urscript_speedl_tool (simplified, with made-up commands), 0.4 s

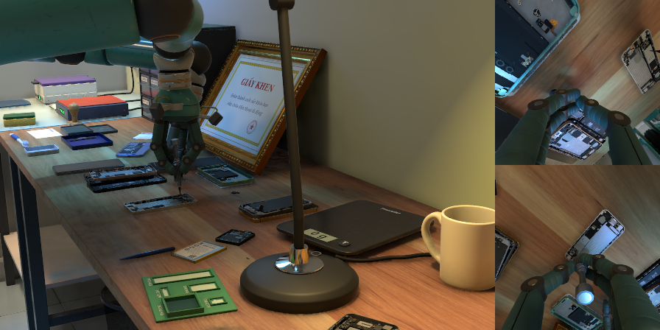R -136 314 1246, 1 100 0, -94 1 34, 4, tips 0 -10 145, 12 11 146, -12 12 146. L -161 357 1396, -20 95 -23, -34 -29 -90, 0, tips 0 6 145, 12 -4 146, -12 -3 146. Base. Camera 391, -1 25 97, 100 2 0

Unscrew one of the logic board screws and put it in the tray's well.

right: speedl(in_tool([0.003, 0.004, 0.001, 0.00, -0.01, 1.89]), a=5)
right: rq_move(255)
right: set_thumb([0.000, 0.000, 0.000])
right: set_index([0.000, 0.000, 0.000])
right: set_middle([0.000, 0.000, 0.000])
left: speedl(in_tool([0.000, 0.000, 0.000, 0.00, 0.00, 0.00]), a=5)
left: rq_move(255)
left: set_thumb([0.000, 0.000, 0.000])
left: set_index([0.000, 0.000, 0.000])
left: set_middle([0.000, 0.000, 0.000])
set_base([0.000, 0.000, 0.000])
